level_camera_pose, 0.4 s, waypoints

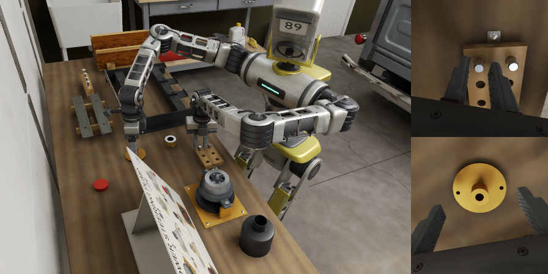R -213 772 898, 0 100 0, -11 0 99, 89. L 26 789 932, 0 100 0, 99 0 15, 24. Base. Camera 828, 4 63 78, 100 -6 0
R447693475500600500489500599089 L507697483500600500599500515024 B500500500

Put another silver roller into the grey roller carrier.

R447693475500600499488501599089 L507697483500600500599500515007
